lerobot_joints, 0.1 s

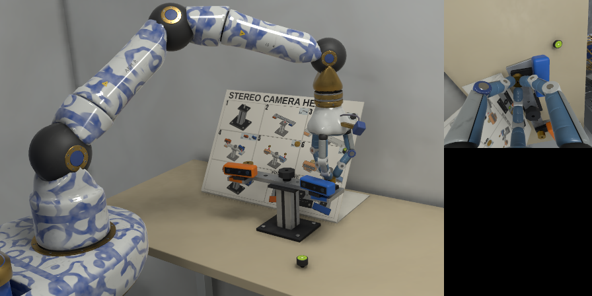R joints 5 50 -51 77 38 71 173, 512 -312 164, -1 -1 -100, -63 78 0, 11, tips 0 -14 147, 12 5 146, -12 7 146. Torso joints 536. Base. Camera -533 -855 603, 74 60 -30, 61 -79 -7
{"j1.pos": 5.4, "j2.pos": 50.3, "j3.pos": -50.9, "j4.pos": 76.8, "j5.pos": 38.4, "j6.pos": 70.8, "j7.pos": 172.6, "grip.pos": 8, "thumb_x.pos": 0.0, "thumb_y.pos": -14.0, "thumb_z.pos": 146.7, "index_x.pos": 11.7, "index_y.pos": 4.8, "index_z.pos": 146.1, "middle_x.pos": -12.3, "middle_y.pos": 7.2, "middle_z.pos": 146.2, "t1.pos": 535.6, "forward.pos": 0.0, "left.pos": 0.0, "turn_left.pos": 0.0}

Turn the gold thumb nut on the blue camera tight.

{"j1.pos": 5.0, "j2.pos": 51.3, "j3.pos": -52.0, "j4.pos": 76.8, "j5.pos": 40.1, "j6.pos": 71.0, "j7.pos": 172.8, "grip.pos": 15, "thumb_x.pos": 0.0, "thumb_y.pos": -14.0, "thumb_z.pos": 146.7, "index_x.pos": 22.2, "index_y.pos": 17.4, "index_z.pos": 152.1, "middle_x.pos": -12.2, "middle_y.pos": 6.9, "middle_z.pos": 146.8, "t1.pos": 534.9, "forward.pos": 0.0, "left.pos": 0.1, "turn_left.pos": 0.0}
